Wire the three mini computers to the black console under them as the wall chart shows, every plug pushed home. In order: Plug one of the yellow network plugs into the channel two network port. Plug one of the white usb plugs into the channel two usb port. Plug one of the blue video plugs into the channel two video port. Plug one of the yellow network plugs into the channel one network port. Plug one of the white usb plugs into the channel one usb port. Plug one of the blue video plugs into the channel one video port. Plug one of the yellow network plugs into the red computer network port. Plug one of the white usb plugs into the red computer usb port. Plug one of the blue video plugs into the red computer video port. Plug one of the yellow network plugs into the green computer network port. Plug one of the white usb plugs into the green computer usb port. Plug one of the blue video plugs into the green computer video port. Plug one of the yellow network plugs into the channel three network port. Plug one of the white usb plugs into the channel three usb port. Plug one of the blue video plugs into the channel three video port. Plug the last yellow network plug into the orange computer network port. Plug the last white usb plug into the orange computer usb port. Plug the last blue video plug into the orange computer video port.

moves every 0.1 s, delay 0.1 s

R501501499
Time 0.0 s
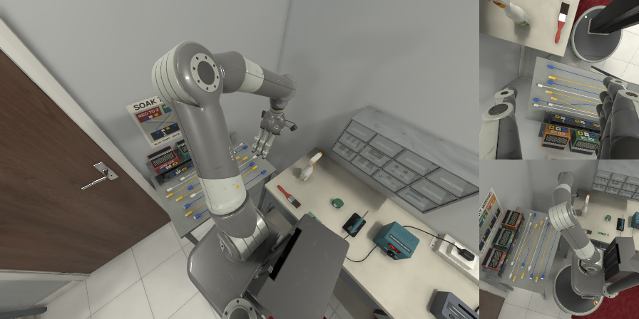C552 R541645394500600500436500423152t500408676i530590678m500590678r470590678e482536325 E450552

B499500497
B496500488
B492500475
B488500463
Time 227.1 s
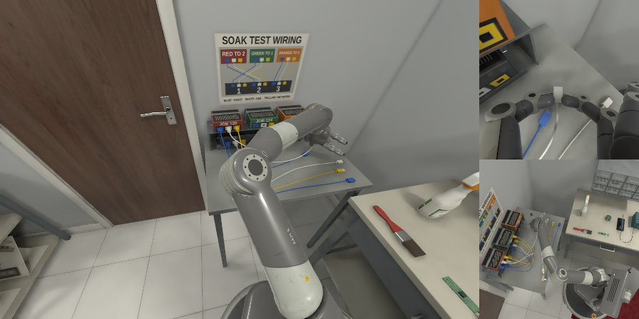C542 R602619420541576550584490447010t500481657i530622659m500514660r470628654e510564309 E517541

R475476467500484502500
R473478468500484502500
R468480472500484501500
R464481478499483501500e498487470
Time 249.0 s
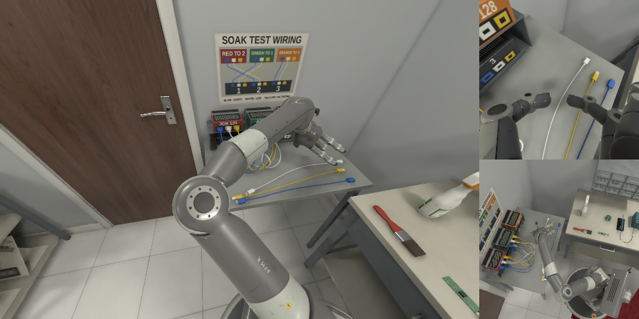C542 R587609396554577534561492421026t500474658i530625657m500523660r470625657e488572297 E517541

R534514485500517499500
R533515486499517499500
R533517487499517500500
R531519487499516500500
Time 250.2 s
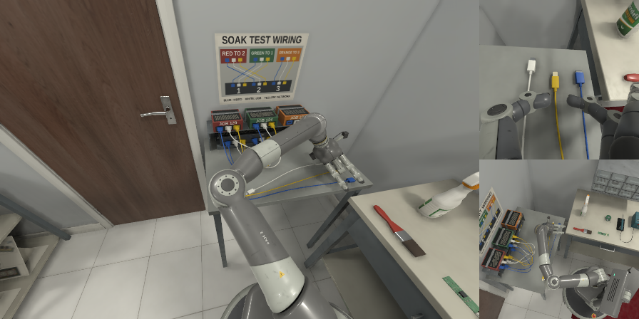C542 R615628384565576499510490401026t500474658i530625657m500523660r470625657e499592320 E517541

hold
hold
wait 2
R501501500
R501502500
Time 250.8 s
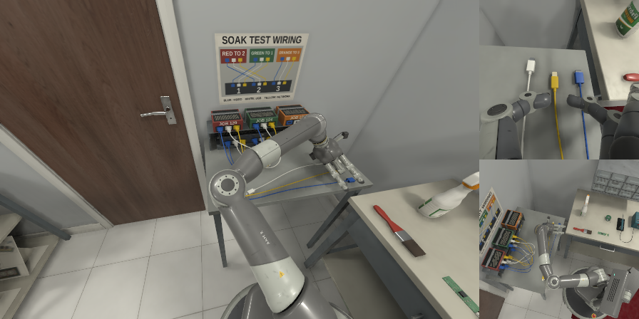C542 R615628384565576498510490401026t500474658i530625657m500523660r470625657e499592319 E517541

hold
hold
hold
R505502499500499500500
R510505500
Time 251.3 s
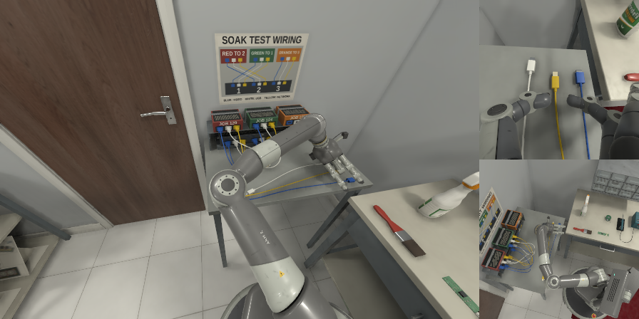C542 R615628384565576499510490401026t500474658i530625657m500523660r470625657e499592320 E517541

R516509501500498500500
R520512503
R516512502500498500500
R510512500
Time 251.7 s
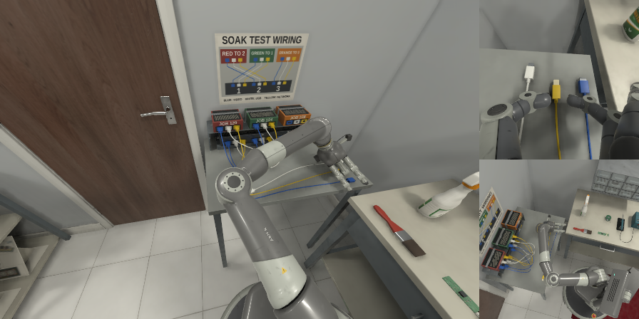C542 R623633386565576500513489401026t500474658i530625657m500523660r470625657e503593323 E517541

R504511499501499500500
R502510499
R500507499
R500505498e497515503
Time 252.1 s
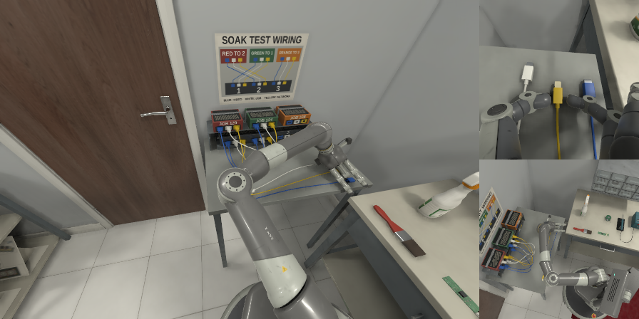C542 R624636386565576501513490401026t500474657i530625657m500523660r470625657e503595324 E517541

hold
hold
Rt500503501m500496500
Rt500504501
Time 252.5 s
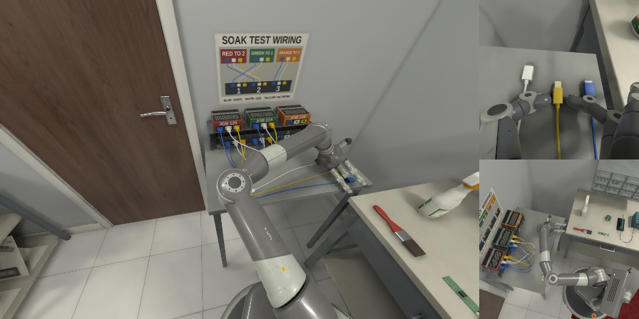C542 R624636386565576501513490401025t500475657i530625657m500523660r470625657e503596324 E517541

Rm500496500
Rt500503501m500496500
Rt500503501m500496500
Rm500496500
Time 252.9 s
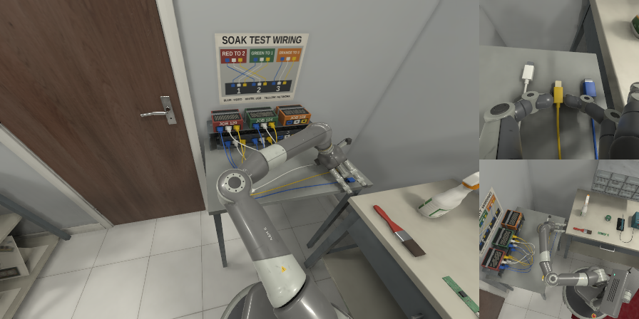C542 R624636386565576501514490401016t500478657i530625657m500518660r470625657e503596324 E517541

Rt500503501m500496501
Rt500501499i500499501m500495498r500499501
Rt500508496i500495504m500485491r500496503
Rt500514491i500493506m500475483r500493506
R501504498t500516491i500493506m500474482r500493506
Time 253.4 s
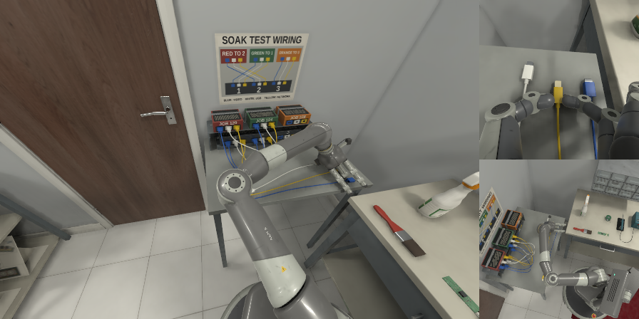C542 R624636386565576501514490401011t500480656i530622660m500514659r470622659e503596324 E517541

Rt500518491i500492506m500473483r500492506
Ri500492506r500492506
Ri500492506r500492506
Rt500518490i500492505m500473482r500492505
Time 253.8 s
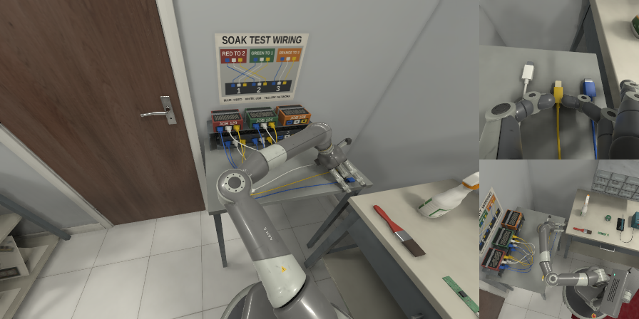C542 R624636386565576501514490401010t500481657i530613667m500514659r470613667e503596324 E517541

Ri500508493r500508494
Ri500512491r500511491
Ri500516488r500513489
Ri500510492
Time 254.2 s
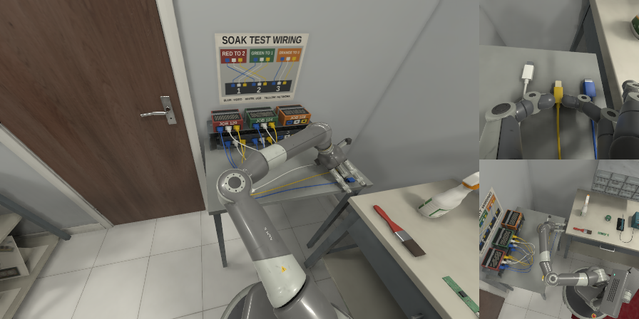C542 R624636386565576501514490401010t500481657i530621660m500514659r470619662e503596324 E517541

Rr500506494
Rr500506494
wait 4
R501502498
R501500498
R501493498500498500500
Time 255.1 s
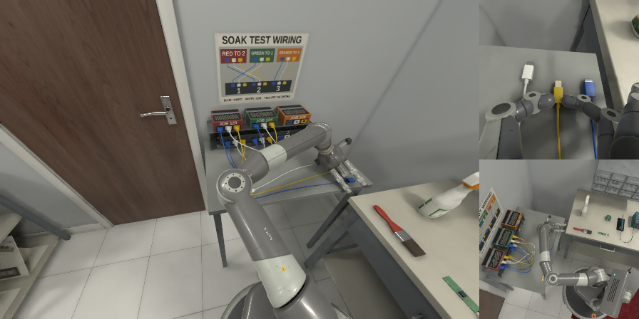C542 R624636386565576501514490401010t500481657i530626656m500514659r470620661e503596324 E517541

R500486497500495500500
R497479497500491500500
R495476497500488501500
R492475495501486501500
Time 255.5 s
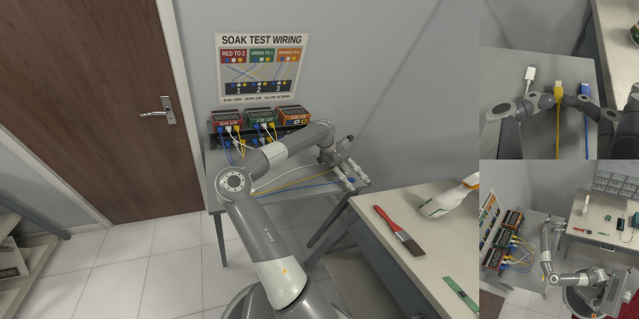C542 R622629386564576508524490403010t500481657i530626656m500514659r470620661e501586319 E517541

R490475495501484500500
R486477497501484500500
R484481501501485501500
R483485505500485501500
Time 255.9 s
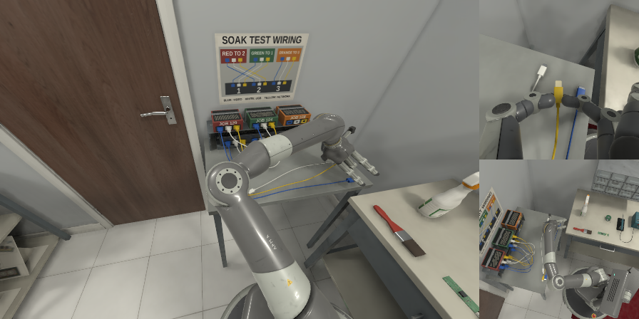C542 R618620385561576522544491410010t500481657i530626656m500514659r470620661e498575310 E517541

R482489509500484500500
R482494514501484500500
R482498517501484501500
R483501519501484501500
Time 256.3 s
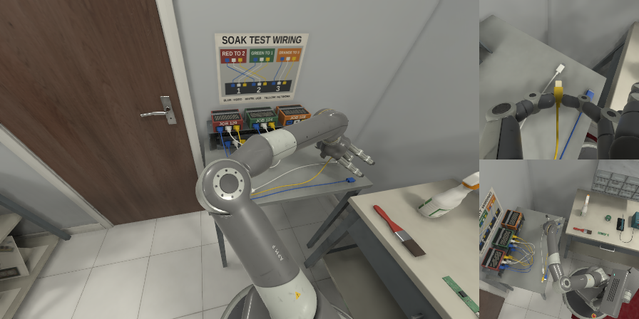C542 R609614390553576536564491424010t500481657i530626656m500514659r470620661e498564300 E517541

R485503521501484501500
R486505522501484501500
R487506522501484501500
R488507522501484501500
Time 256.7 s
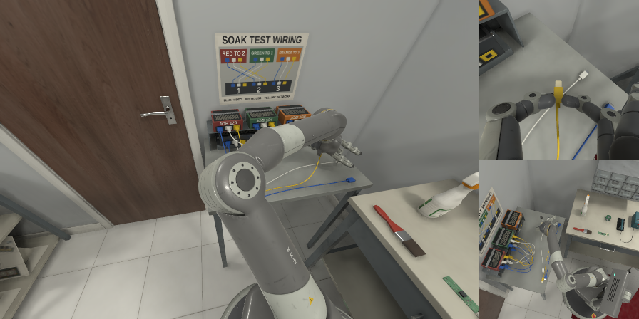C542 R602616400542577548581492442010t500481657i530626656m500514659r470620661e504555296 E517541

R488507522501484501500
R489508522501484501500
R489508522501484501500e515502515
R490508523501484501500e515505518
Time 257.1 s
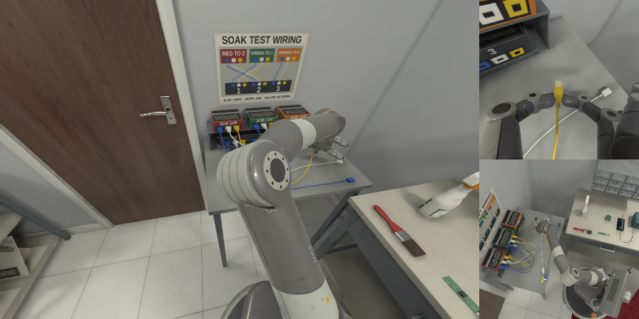C542 R596619411528577557593493464010t500481657i530626656m500514659r470620661e514548295 E517541

R490509523500484501500e517507520
R491509523500484502500e517510523
R492509522501484502500e515513525
R492509521501485501500e514515525
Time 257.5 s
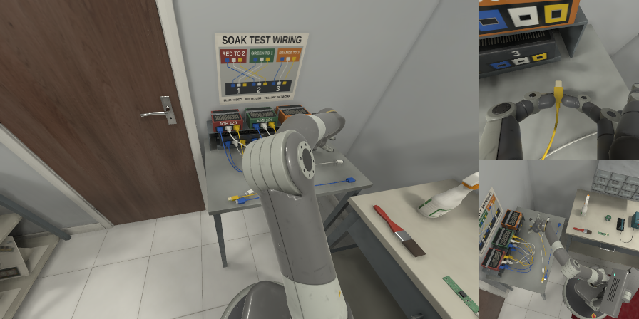C542 R589623424510577563599494491010t500481657i530626656m500514659r470620661e527547301 E517541

R493509520500486501500e513517525
R496508516500489501500e510518524
R498507511501491501500e505517521
R499504506501494501500e501515517
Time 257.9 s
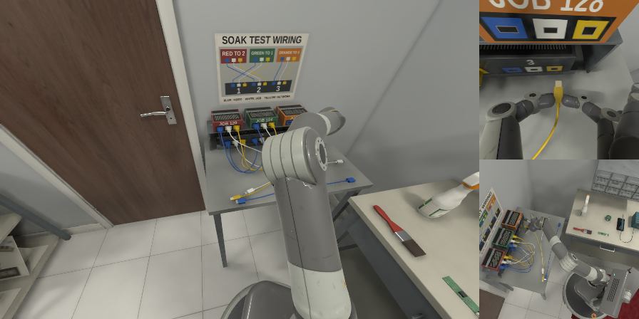C542 R586626432499577563599495509010t500481657i530626656m500514659r470620661e533549306 E517541

R500503503
R501501500500499500500
hold
hold
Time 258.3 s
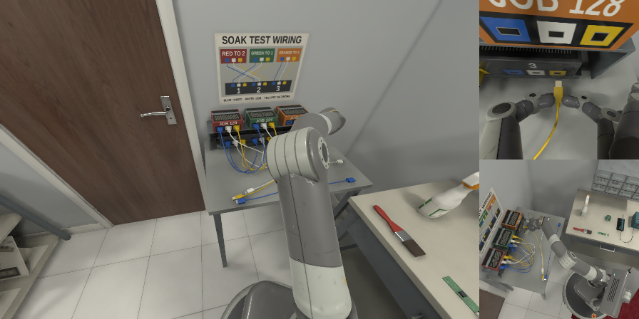C542 R585627434495577563599495515010t500481657i530626656m500514659r470620661e536551308 E517541

hold
R500501500
R500501502
R499500504
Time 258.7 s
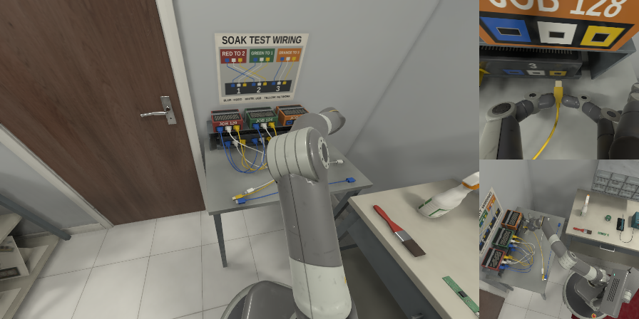C542 R585627435495577563599495515010t500481657i530626656m500514659r470620661e535551309 E517541

R499500506
R499500507
R499501506
R499500504
